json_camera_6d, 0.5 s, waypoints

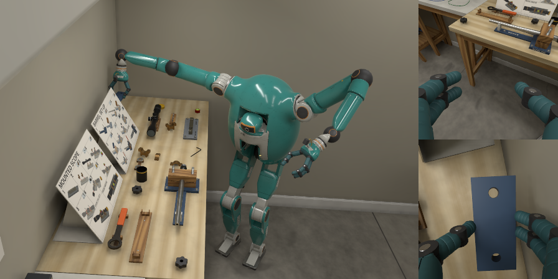R -523 -258 2447, -11 94 32, -98 -16 12, 50, tips 0 -25 145, 12 42 147, -12 42 146. L 348 124 1800, -78 62 -5, -42 -47 78, 71, tips 0 45 145, 12 -44 147, -12 -44 146. Base. Camera 1186, 7 -86 -50
{"right": {"position": [-0.523, -0.258, 2.447], "rotation": [-0.167, 0.302, -0.938, -0.980, -0.156, 0.125], "gripper": 0.050, "thumb": [0.000, -0.025, 0.145], "index": [0.012, 0.042, 0.147], "middle": [-0.012, 0.042, 0.146]}, "left": {"position": [0.348, 0.124, 1.800], "rotation": [-0.459, -0.629, -0.627, -0.419, -0.469, 0.777], "gripper": 0.071, "thumb": [0.000, 0.045, 0.145], "index": [0.012, -0.044, 0.147], "middle": [-0.012, -0.044, 0.146]}, "base": [0.000, 0.000, 0.000]}

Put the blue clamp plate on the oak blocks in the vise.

{"right": {"position": [-0.504, -0.254, 2.385], "rotation": [0.328, 0.321, -0.889, -0.945, 0.097, -0.313], "gripper": 0.035, "thumb": [0.000, -0.001, 0.135], "index": [0.012, 0.023, 0.144], "middle": [-0.012, 0.022, 0.143]}, "left": {"position": [0.348, 0.124, 1.800], "rotation": [-0.458, -0.629, -0.628, -0.420, -0.470, 0.777], "gripper": 0.072, "thumb": [0.000, 0.046, 0.145], "index": [0.012, -0.044, 0.147], "middle": [-0.012, -0.045, 0.146]}, "base": [0.000, 0.000, 0.000]}
